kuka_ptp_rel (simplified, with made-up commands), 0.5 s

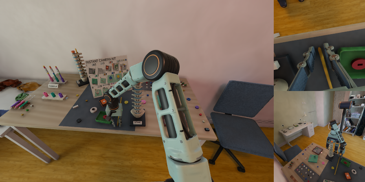R joints -7 49 34 100 -38 43 -119, 460 266 26, -1 0 -100, 0 100 0, 26. Torso joints 441. Base. Camera 6 133 702, 77 -2 -63, -2 -100 0

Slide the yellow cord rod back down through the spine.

PTP_REL {A1 -0.43, A2 0.91, A3 -0.52, A4 -0.32, A5 -0.48, A6 -0.55, A7 0.31}
